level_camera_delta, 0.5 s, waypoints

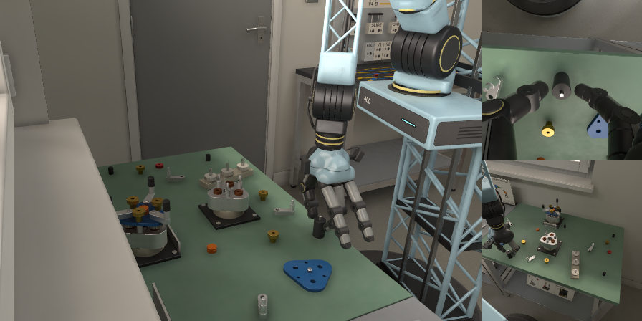R 197 511 868, 0 100 0, 44 0 -90, 37, tips 0 -31 176, 30 124 157, 0 29 178, -30 124 157. Base. Camera 562, 1 40 92, 100 -2 0

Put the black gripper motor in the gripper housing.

R500500500500500500473t500509500i500500500m500491500r500499501 B500500500
